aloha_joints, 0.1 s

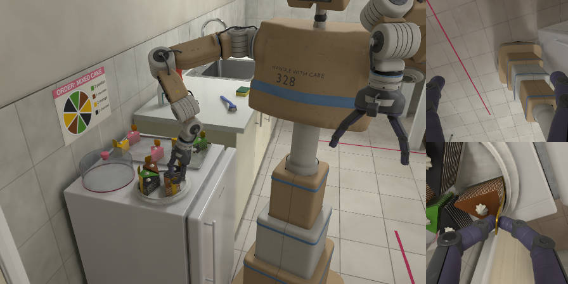R joints 81 44 -119 108 -67 -33 84, 341 -376 88, 17 -25 -95, 35 92 -18, 0, tips 0 -7 146, 0 8 146. L joints 135 19 -124 80 -83 44 -129, 429 252 442, 0 0 -100, 0 -100 0, 126, tips 0 75 146, 0 -74 147. Torso joints 677. Base. Camera 1168 307 824, -75 -46 -48, -52 85 -1
[2.351, 0.328, -2.163, 1.396, -1.444, 0.762, -2.249, 1.00, 0.000, 0.075, 0.146, 0.000, -0.074, 0.147, 1.407, 0.773, -2.070, 1.887, -1.166, -0.568, 1.463, 0.00, 0.000, -0.007, 0.146, 0.000, 0.008, 0.146, 0.677, 0.000, 0.000, 0.000]

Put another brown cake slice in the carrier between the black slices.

[2.351, 0.328, -2.163, 1.396, -1.444, 0.762, -2.249, 1.00, 0.000, 0.075, 0.146, 0.000, -0.074, 0.147, 1.407, 0.772, -2.070, 1.892, -1.170, -0.569, 1.469, 0.00, 0.000, -0.009, 0.146, 0.000, 0.010, 0.146, 0.677, 0.000, 0.000, 0.000]
